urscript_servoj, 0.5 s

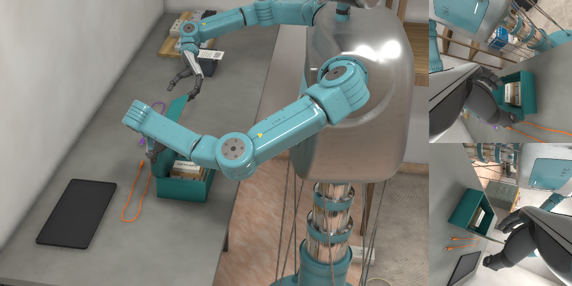R joints 68 53 -79 72 -37 70 16, 507 -222 1022, 52 63 -57, -79 62 -3, 68, tips 15 5 124, 21 88 125, 4 88 125. L joints 63 29 -54 70 100 -93 -116, 493 139 1015, 23 -29 -93, 80 60 1, 68, tips 15 -5 124, 22 -88 125, 4 -88 125. Torso joints 405. Base. Camera 235 1611 2026, 7 -84 -54, -100 -9 1
servoj([1.1878, 0.9235, -1.3831, 1.2561, -0.6466, 1.2225, 0.2720]) # right
rq_move(75) # right
set_thumb([0.015, 0.005, 0.124]) # right
set_index([0.021, 0.088, 0.125]) # right
set_middle([0.004, 0.088, 0.125]) # right
servoj([1.1019, 0.5033, -0.9462, 1.2168, 1.7416, -1.6302, -2.0318]) # left
rq_move(75) # left
set_thumb([0.015, -0.005, 0.124]) # left
set_index([0.022, -0.088, 0.125]) # left
set_middle([0.004, -0.088, 0.125]) # left
set_torso([0.405])
set_base([0.000, 0.000, 0.0000])

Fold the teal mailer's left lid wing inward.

servoj([1.1879, 0.9239, -1.3831, 1.2574, -0.6469, 1.2218, 0.2726]) # right
rq_move(74) # right
servoj([1.1384, 0.4343, -0.8479, 0.9362, 1.8127, -1.6712, -2.5147]) # left
set_thumb([0.015, -0.006, 0.124]) # left
set_index([0.022, -0.089, 0.125]) # left
set_base([0.000, 0.000, -0.0002])
